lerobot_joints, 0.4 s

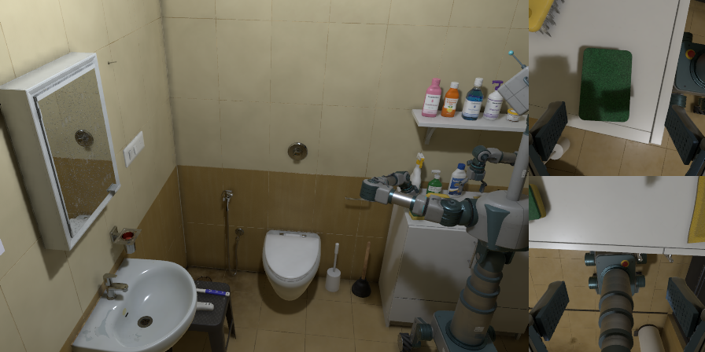R joints 106 22 -81 112 -76 98 -88, 383 -16 1015, 0 0 -100, 0 -100 0, 96. L joints 101 67 -105 115 110 -57 -44, 440 217 874, 2 -51 -86, -99 -11 4, 96. Torso joints 289. Base. Camera -1507 1005 2162, 87 2 -50, 3 -100 1
{"right_j1.pos": 105.9, "right_j2.pos": 21.7, "right_j3.pos": -80.7, "right_j4.pos": 112.3, "right_j5.pos": -75.7, "right_j6.pos": 98.3, "right_j7.pos": -87.6, "right_grip.pos": 100, "left_j1.pos": 100.6, "left_j2.pos": 67.2, "left_j3.pos": -105.5, "left_j4.pos": 115.1, "left_j5.pos": 110.1, "left_j6.pos": -56.8, "left_j7.pos": -44.1, "left_grip.pos": 100, "t1.pos": 289.1, "forward.pos": 0.0, "left.pos": 0.0, "turn_left.pos": 0.0}

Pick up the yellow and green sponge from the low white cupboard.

{"right_j1.pos": 105.6, "right_j2.pos": 21.7, "right_j3.pos": -80.9, "right_j4.pos": 112.3, "right_j5.pos": -75.9, "right_j6.pos": 98.2, "right_j7.pos": -87.6, "right_grip.pos": 100, "left_j1.pos": 100.7, "left_j2.pos": 66.2, "left_j3.pos": -106.1, "left_j4.pos": 114.6, "left_j5.pos": 109.3, "left_j6.pos": -57.0, "left_j7.pos": -46.1, "left_grip.pos": 100, "t1.pos": 291.3, "forward.pos": 0.0, "left.pos": 0.0, "turn_left.pos": 0.0}
